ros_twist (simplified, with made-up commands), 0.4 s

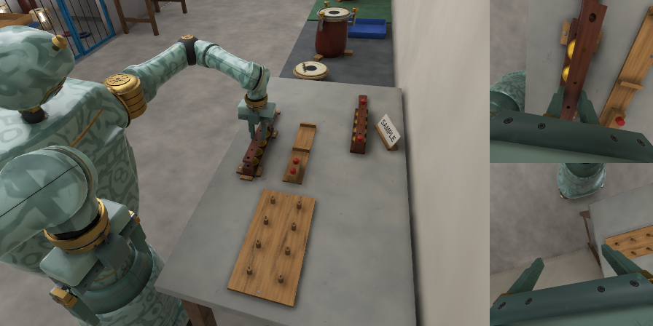R 410 -182 272, 0 0 -100, 0 100 0, 110. L 394 454 70, 0 1 -100, 100 7 0, 27. Base. Camera 706 -316 713, -32 66 -68, 92 37 -7

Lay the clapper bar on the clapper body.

right_twist: {linear: {x: 0.000, y: 0.000, z: 0.000}, angular: {x: 0.00, y: 0.00, z: 0.00}}
right_gripper: {position: 0.110}
left_twist: {linear: {x: -0.003, y: -0.002, z: -0.012}, angular: {x: 0.00, y: 0.00, z: 0.00}}
left_gripper: {position: 0.017}
cmd_vel: {linear: {x: 0.000, y: 0.000}, angular: {z: 0.000}}
